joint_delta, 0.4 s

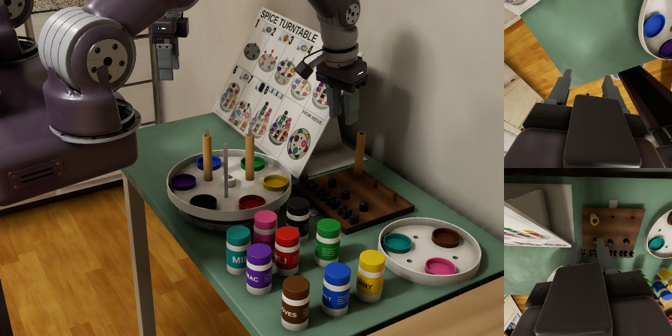R joints -3 57 3 73 0 36 -1, 606 -157 165, 16 1 -99, 7 -100 0, 33. L joints 1 19 29 105 0 27 -44, 410 197 200, 1 0 -100, -67 -74 0, 60. Torso joints 794. Base. Camera -275 -1000 704, 53 69 -48, 79 -61 0

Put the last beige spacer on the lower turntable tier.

R518616457349498574506500 L500499500501500500500500 B500500500
